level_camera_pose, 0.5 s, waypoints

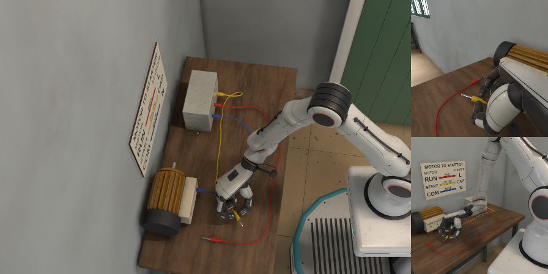R -7 1814 598, 8 84 -53, -94 -12 -33, 0, tips 25 50 154, 26 79 156, 10 62 91, -14 59 81, -31 59 74. Base. Camera 1848, -6 89 45, 100 6 0
R498954399508584447406488467000t500500500i500500500m500500500r500500500l500500500 B500500500

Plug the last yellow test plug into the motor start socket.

R497948400476574437403487522000t501509497i501492497m500502498r500502498l500500499
